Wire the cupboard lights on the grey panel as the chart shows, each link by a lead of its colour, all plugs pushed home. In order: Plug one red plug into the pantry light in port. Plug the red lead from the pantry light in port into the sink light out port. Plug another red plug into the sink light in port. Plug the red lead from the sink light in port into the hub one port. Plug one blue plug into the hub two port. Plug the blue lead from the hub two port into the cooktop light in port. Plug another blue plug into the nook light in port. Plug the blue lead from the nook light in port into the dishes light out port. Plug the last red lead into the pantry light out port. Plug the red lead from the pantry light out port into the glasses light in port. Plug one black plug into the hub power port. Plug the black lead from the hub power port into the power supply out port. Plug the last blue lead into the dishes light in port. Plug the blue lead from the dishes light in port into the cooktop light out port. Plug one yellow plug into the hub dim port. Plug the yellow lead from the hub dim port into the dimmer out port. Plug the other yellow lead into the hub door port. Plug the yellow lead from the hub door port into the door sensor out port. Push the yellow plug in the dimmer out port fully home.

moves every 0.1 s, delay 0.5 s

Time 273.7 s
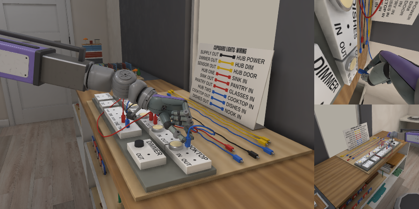C517 R521568399533553422592499538000t515541623i516563622m507533572r492529565l483531558e455532426

R499505500
R499504500
R500503500
R500502499501500500500m500500498l501500500
R500500499509501504500t502511496i501491498
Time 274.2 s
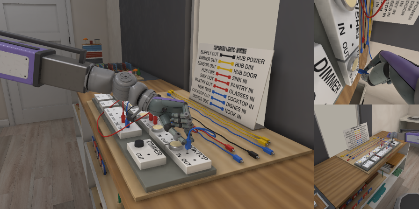C517 R521570398533553422592499538000t515541623i516563622m507533572r492529565l483531558e455534426

R500498498518501508500t502513495i501489498
R500497498525500511500t502511496i501491498r500500498l501500500
R501497497528500512500t503511496
R502497498528500512500t504513495i502489498
R502497498525499510500t503515494i502487497
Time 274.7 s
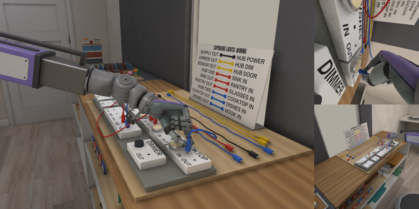C517 R521571398532557424593499538000t514541623i516563622m507533571r492529565l483531557e456534425

R501498498516499506500t503517493i502485496
Rt503521491i502483496
R499500501t503519492i502485496
Rt502513495i501491498r500500498
R499500500501500500500t502513496i501492499
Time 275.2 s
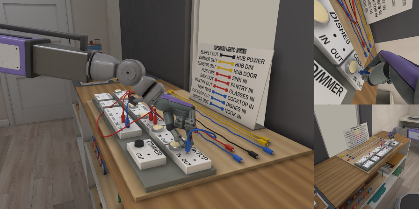C517 R521571398518588457593500538000t514541623i516563622m506533571r492529565l483531557e463522411

Rt503515495i502490498
Rt503517493i502488497
Rt504519492i502486497
Rt504522490i502483495
R499501500t504524489i503479494
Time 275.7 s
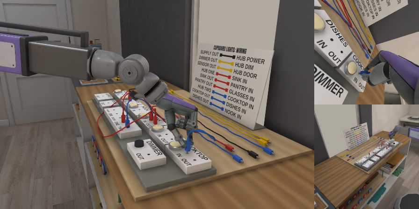C517 R521571398516591462592500538000t513541623i516563622m506533571r492529564l483531556e464521408

R499503500t505525488i504478493
R499505500
R499507499
R499508499
R499508499
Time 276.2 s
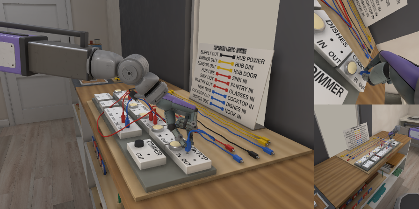C517 R521571398516591462592499538000t513542623i516563622m506533571r492529564l483531556e464521408

R499509499
R499510498
R500508498
hold
hold
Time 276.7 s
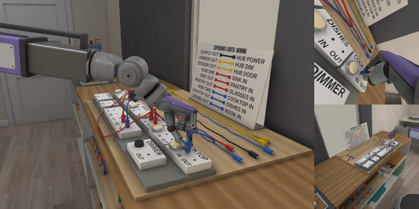C517 R521572398517591462592499538000t512544622i517564623m506533571r492529564l483531556e464522408

hold
R500502499t506520490i501480494m501499500r499500500l500500502
R500501499t505507496i500489498m501500506r499501504l500501505
R500500499t504492500i499498500m500502512r499501506l500501510
R500499498t504487500i499502500m500501509r500502511l500501508
Rt503487500i499503500r500502509
Rt501492500m500502507r500502507
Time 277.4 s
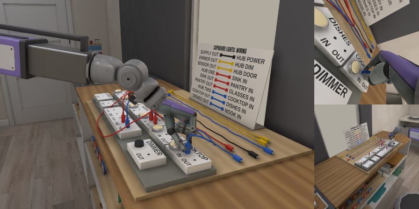C517 R521574398516591463592499538000t511543622i517564623m506533571r492529564l483531557e464523408

Rt500497500r499502505l500501505
hold
Rt500501500
hold
Rl500500501
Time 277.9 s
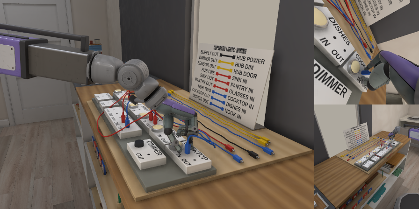C517 R521574398516591463592499538006t515529622i515566623m507535582r492531577l483532566e464523407

R498494502r500499499
R497487505
R496472508i500499500r501499498
R496458509
R496448514501500501500
R496448521503501502500r500500499
R494458536506501503500
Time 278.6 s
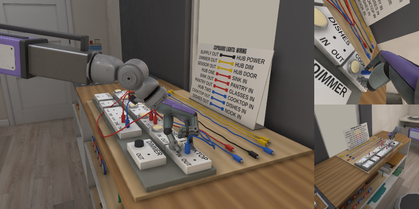C517 R521573398516591463592499538007t515530622i515566623m506536587r491532580l482532570e463521408

R491471550509501504500
R489482561511501505500
R488489563512501506500
R488493565512501506500
R489495565512501506500
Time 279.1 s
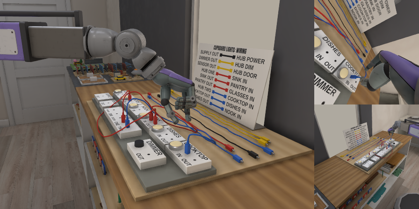C517 R519551406514592465593500537006t515530622i515566623m506536587r492531579l482532570e462502415

R489496566512501506500
R489498565513501506500
R488500566513501506500
R488500565513500506500
R488501566513500506500
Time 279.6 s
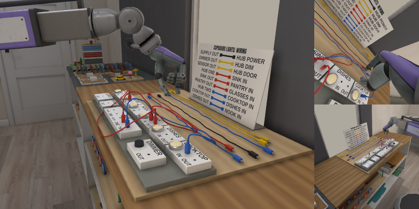C517 R513544437505598482593501536006t515530622i515566623m506536587r492532579l482532570e461495434

R488501565513501506500
R488503565512501506500
R489505564512500506500
R489509565512500506500
R489511563513501506500
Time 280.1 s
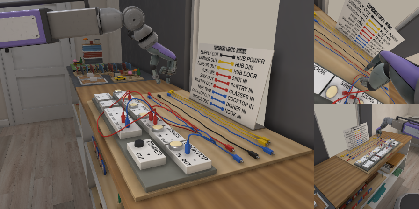C517 R508543471495600503594504535006t515530622i515566623m506536587r492532579l482532570e460495454

R488513563513501506500
R489514561512500506500
R489518560512500506500
R490521560512501506500
R490524558511501505500
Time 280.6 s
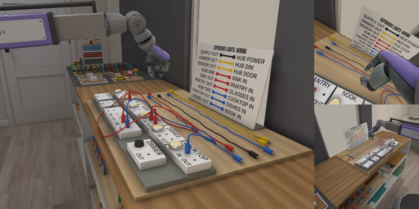C517 R502546505485596522594507535006t515530622i515566623m506536587r492532579l482532570e461499474

R490527556511500505500
R490534552510500505500
R492540544509500504500
R495543528506501502500
R498542511
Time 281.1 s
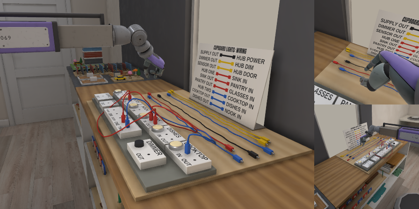C517 R496555536475588541593510535006t515530622i515566623m506536587r492532579l482532570e461510494

R500531500
R500518498
R500506498
hold
hold
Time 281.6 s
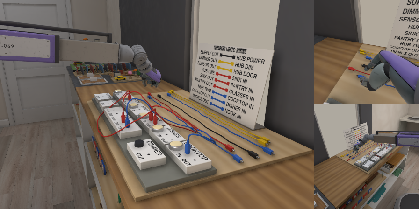C517 R492573558470580552592511537006t515530622i515566623m506536587r492532579l482532570e461530506

hold
hold
R500499498
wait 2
R499498499
hold
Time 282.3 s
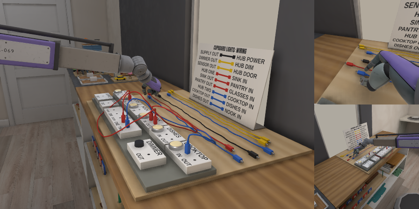C517 R493580558470580552593511536006t515530622i515566623m506536587r492532579l482532570e461534506

hold
R500501502501499500500
R501502505
R502503507501499501500
R502503507
R501505504
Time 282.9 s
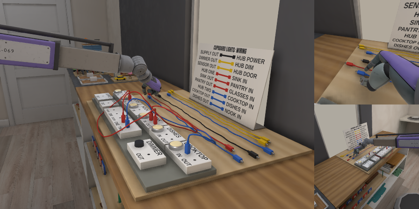C517 R493580558470580552593511536006t515530622i515566623m506536587r492532579l482532570e461534506

R500507501
R499507499
R499506499t500501500i500498500
R499504499t500505500i501495499
R500503499
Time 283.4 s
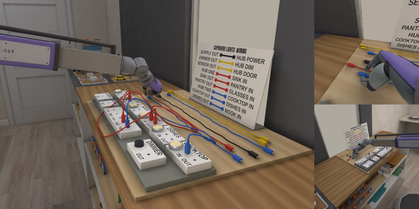C517 R493582561469579553592511538006t515530622i515566623m506536587r492532579l482532570e463536508

Rt500504500
Rt500504500i500502500
R499500499t500504500i499503501
Ri499504501
Rt500499500i499503501
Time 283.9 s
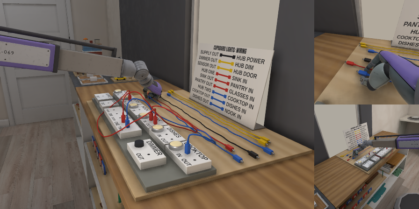C517 R493585561469579553592511538001t515533622i516562622m506536587r492532579l482532570e463539508

Rt500503498r500500499
Rt501510496i500496499m500499497r500499496l500500498
Rt501516494i501490497m500498496l501499496
Ri501488497m500498496r500499496
Ri502488497m500498496r500499496l502499496
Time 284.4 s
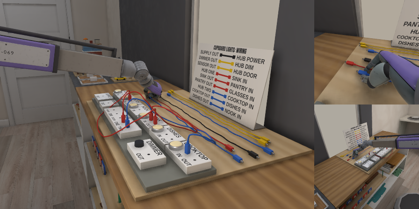C517 R493585561469579553592511538000t515537622i516562622m506536587r492532579l482532570e463539508

Rm500498496r500499496l502500496
Ri502488497m500498496r500499496l501500496
Ri501487497m500499496r500499496l501499496
R499497499m500499496r500499496l500499496
R499490499t502515495i502485496m500499496r500499496
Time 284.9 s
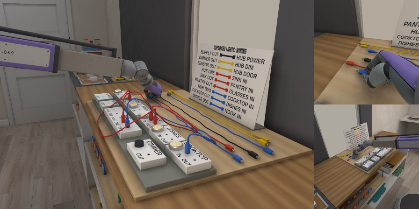C517 R493585561469579553592511538000t515540621i516562622m506535584r492530575l483531566e463539508

R499477497499500499500t502513496i502489497m500499496r500499496l500500498
R498464493496500498500t501509498i501494499m501499496r500499496l500501498
R497455485491500496500t501507498i501496499m501499496
R496453475485501493500i501493499m500499496r500501498l500501500
R494457468481501490500t501509497i501491498m500499496r500501498
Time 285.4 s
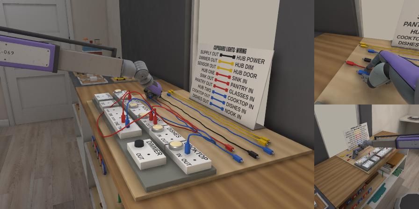C517 R493584561469579553592511538000t515539621i516561622m506533578r492529569l484530559e463538508

R493459464478501489500t501511496i501489498r500501498
R493462462476500488500t501513495i501488497m500500497r500500497l501500500
R493464460475500487500t501514494i502486496
R492467459474500487500t501516493i502485496
R492470458474500487500
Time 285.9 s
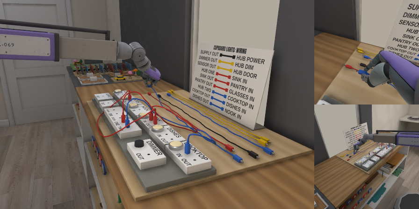C517 R492564552477590537593509535000t515539622i516562622m507532573r492529566l483531557e457516507

R492474456473500486500
R492478455472499485500t502515494
R491484455471499486500
R492490455471499486500
R492495454471499485500
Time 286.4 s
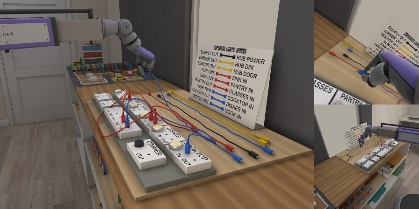C517 R489548531498600497595503532000t515540622i516562622m507532570r492529564l483531556e444498506

R492500454471499486500
R492508455472499487500
R493519460475499488500
R495534471481499491500
R498548485
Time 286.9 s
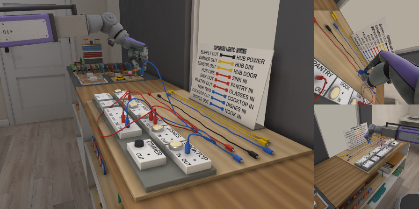C517 R486540507522585452594494534000t515540622i516562622m507532570r492529564l483531556e430498503

R499553496
R500549499
R499535499
R499521499
R499509499
